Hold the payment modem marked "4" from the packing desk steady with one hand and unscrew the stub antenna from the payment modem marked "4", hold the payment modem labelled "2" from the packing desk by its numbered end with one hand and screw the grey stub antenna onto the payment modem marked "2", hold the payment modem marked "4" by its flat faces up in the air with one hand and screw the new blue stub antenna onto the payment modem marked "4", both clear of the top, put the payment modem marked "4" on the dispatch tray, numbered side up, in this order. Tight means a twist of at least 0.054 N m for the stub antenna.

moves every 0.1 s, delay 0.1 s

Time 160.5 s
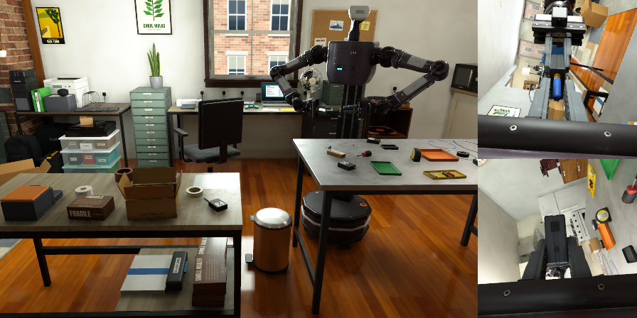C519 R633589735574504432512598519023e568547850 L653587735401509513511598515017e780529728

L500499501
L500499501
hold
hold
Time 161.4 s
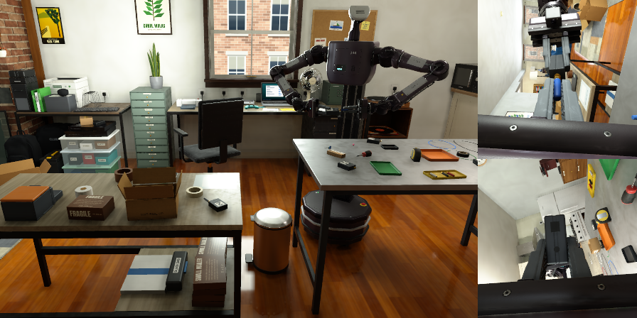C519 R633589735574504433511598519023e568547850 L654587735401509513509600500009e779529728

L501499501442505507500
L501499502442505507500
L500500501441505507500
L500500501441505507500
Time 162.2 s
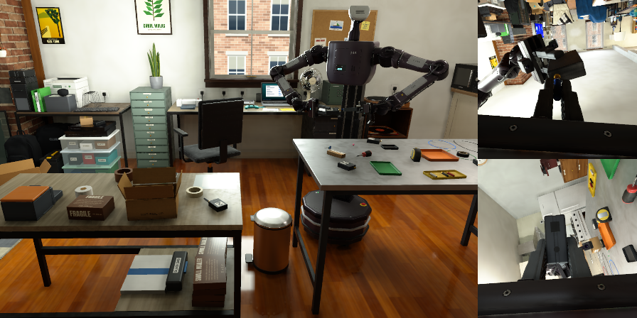C519 R633589735574504433512598519023e568547850 L654587735401508514484469406009e779528727

L500499502442505507500
L500499501442505508500
L500500502442505508500
L501500502442505508500
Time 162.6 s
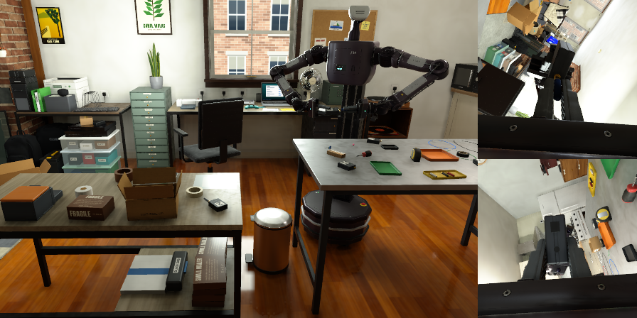C519 R633589736574504433512598519023e568547850 L653587735401509514487407467009e778527727

L501499502441505508500
L501500502441505508500
L500500501441505508500
L500500501442505507500
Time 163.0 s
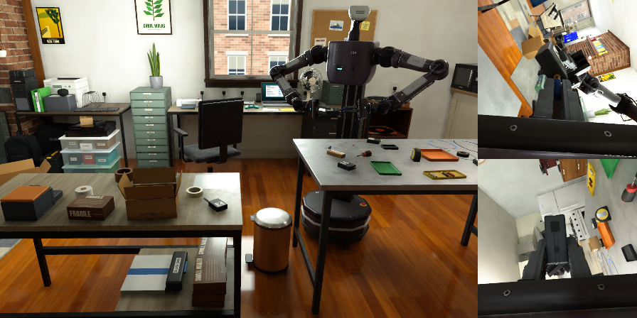C519 R634589736574504433511598519023e568547850 L654587735401508514500415553009e778528727

L501500501442505507500
L501500502442505508500e497498496
L501500502441505508500
L500500501441505507500
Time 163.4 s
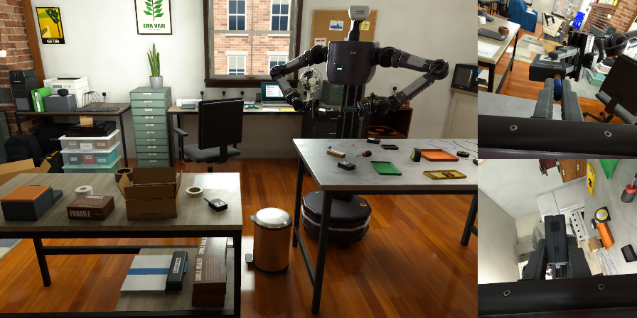C519 R634589736574505433511598519023e568547850 L654587735401508514513487598009e778527726

R500499501 L501500501446504507510
L501500501466502504508
L501500501488501501500
hold
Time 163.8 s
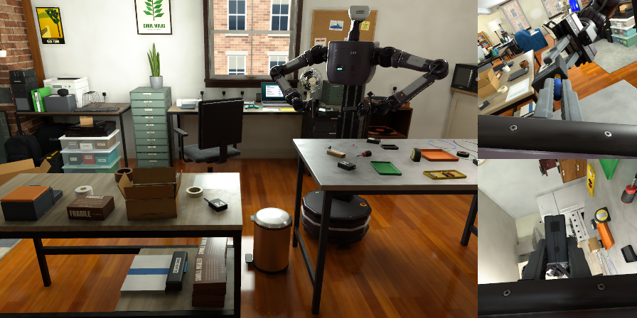C519 R633589735574504433511598519023e568547850 L654587735401509513516549586015e777527726

hold
hold
hold
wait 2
L500499501522498497500
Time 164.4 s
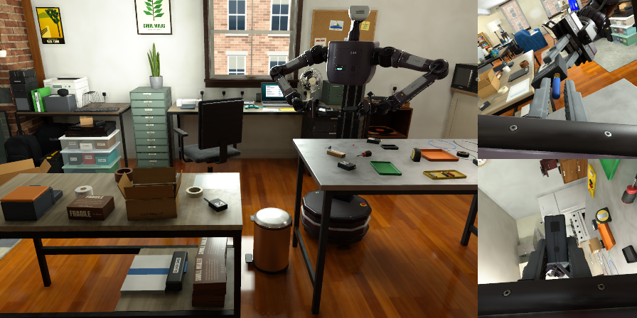C519 R633589735574504432512598519023e568547850 L654587735401509514516549586017e778527726

L500499501545496494500
L500500502554495493500
L500499502554495493500
L501499501554495493500
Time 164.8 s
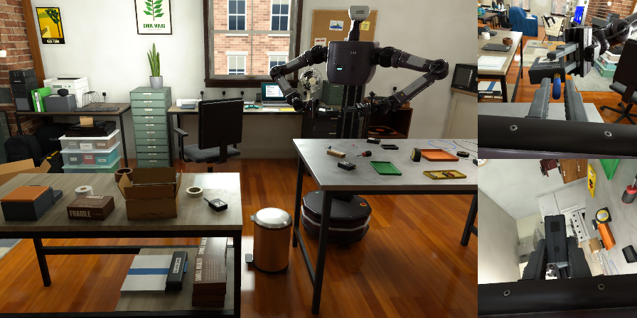C519 R633589735574504432512598519023e568547850 L653587735401509514512486598017e778527726

L501499501554495493500
L500500501554495493500e497500497
L500500501554495493500
L500499501554495493500
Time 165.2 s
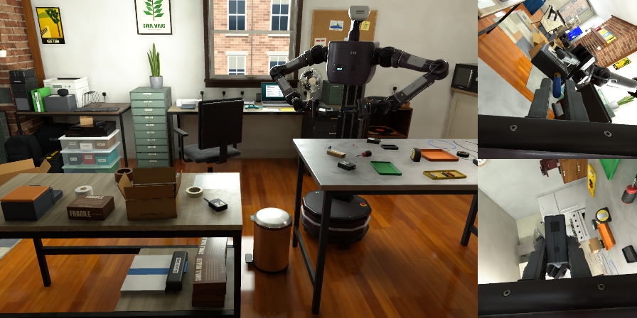C519 R633589735574504432512598519023e568547850 L654587735401509513502424565017e778527726

L501500502555496492500
L500499501555495493500
L500499501554495493500
L500499501554495493500
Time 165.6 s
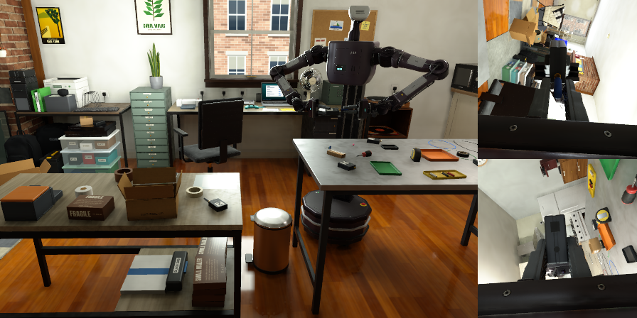C519 R633589735574504432512598519023e568547850 L654587735401509513488403477017e778528727

L501499501554495493500
L501500502554495493500
L500500501554496493500
L500499501554496493500
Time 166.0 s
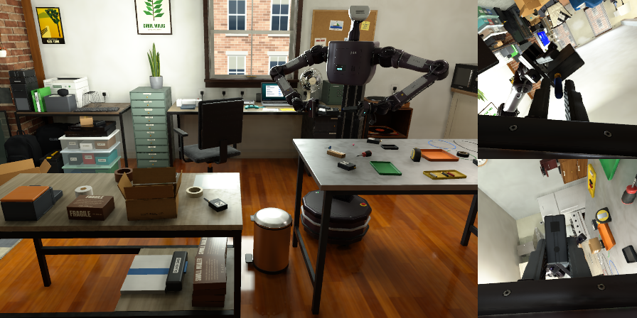C519 R633589735574504432512598519023e568547850 L654587735401509513484453413017e779528727

L500499501554495493500e499499498
L500499501554495493500
L500499501554495493500
L501500502555496493500
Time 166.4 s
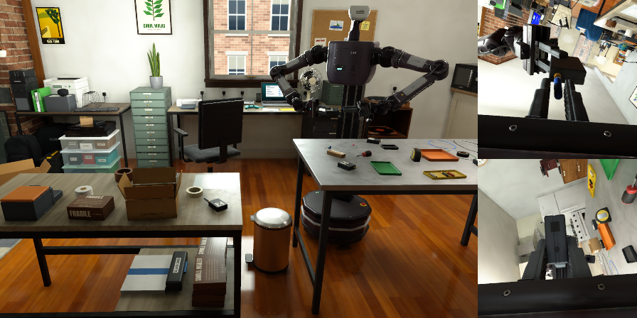C519 R633589735574504432512598519023e568547850 L653587735401509513490533406017e779528727

L501500502555496493500
L500500501554495493500
L500499501554495493500
L500499501554495493500
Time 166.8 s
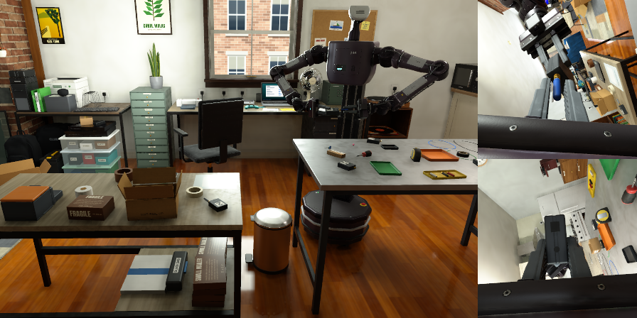C519 R633589735574504432512598519023e568547850 L654587735401509513503592461017e779529728

L500499501550496493500
L500499501531498496500
L500499501511499499500
hold
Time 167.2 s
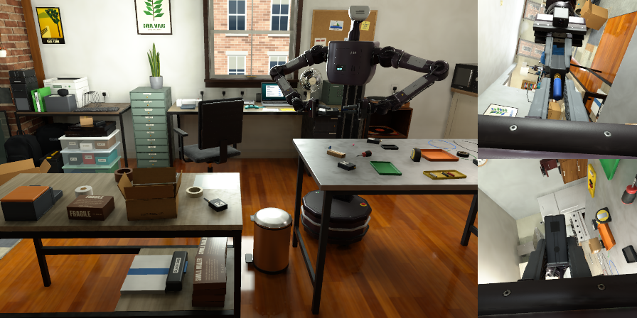C519 R633589735574504432512598519023e568547850 L653587735401509514511597519017e780529728

L501500502500500500483
hold
hold
L500499501
hold
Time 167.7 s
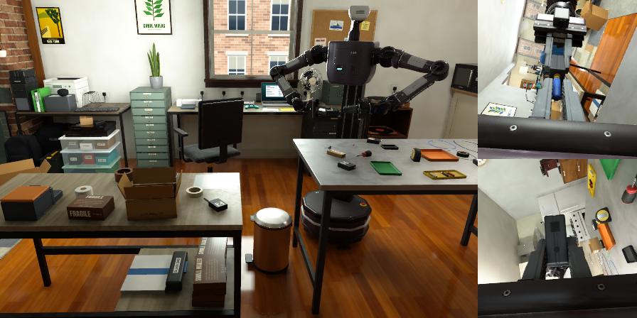C519 R633589735574504432512598519023e568547850 L654587735401509514511597520009e780529728

hold
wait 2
L500500501475502503500e496499496
L500500501450504506500
L500499501442505507500
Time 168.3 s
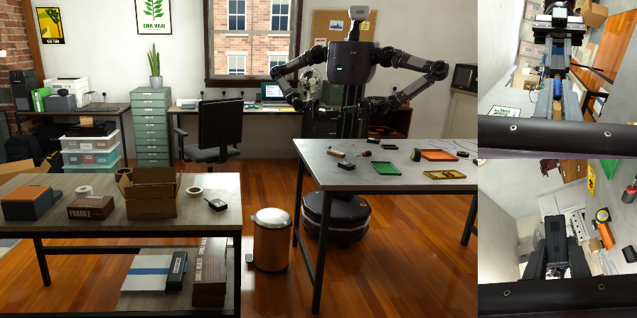C519 R633589735574504432511598519023e568547850 L654587735401509514511598515009e779529728

R501499501500499500500 L500499501442505507500
L500499501442505508500
L500499501442505508500
L500500502441505507500
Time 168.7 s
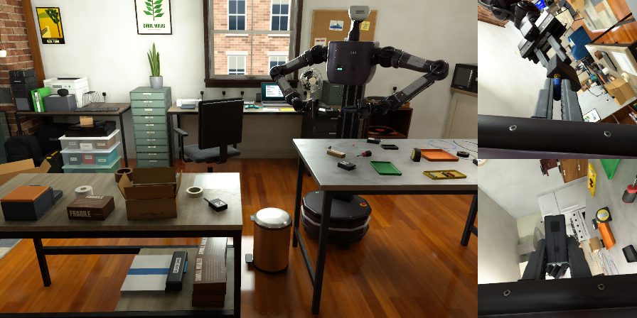C519 R633589735574504433512598519023e568547850 L654587735401508513496567426009e779528728

L500499502441505507500
L500499501441505507500
L500499501442505508500
R500500501 L500499501442505508500e498499497
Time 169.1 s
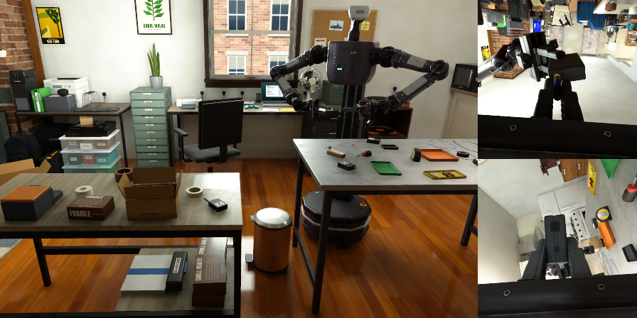C519 R633589735574504433512598519023e568547850 L654587735401509513486495401009e779528728

L500499502441505507500
L500499502441505507500
L500500502442505508500
L501500502442505508500
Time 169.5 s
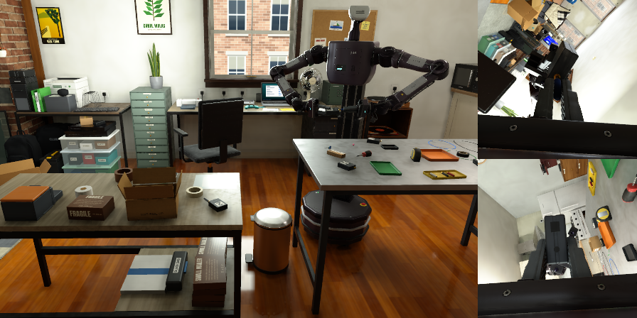C519 R633589736575504434512598519023e568547850 L654587735401509513485413452009e779528727

L501499502441505508500
L500499501441505507500e496498496
L500500501442505507500
L500500501441506508500
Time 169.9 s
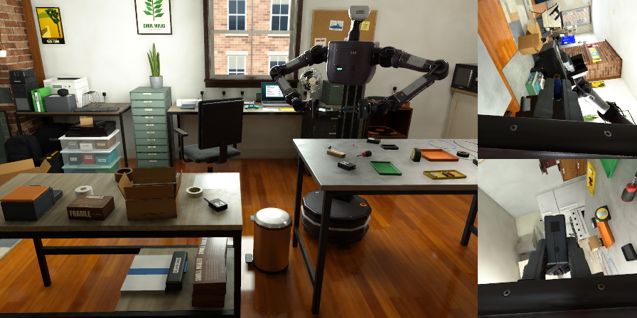C519 R634589736575504434511598519023e568547850 L654587735401509513497408538009e778527726

L501500502442506508500
L501500502442505507500
L501500502441505507500
L501500501441505507500
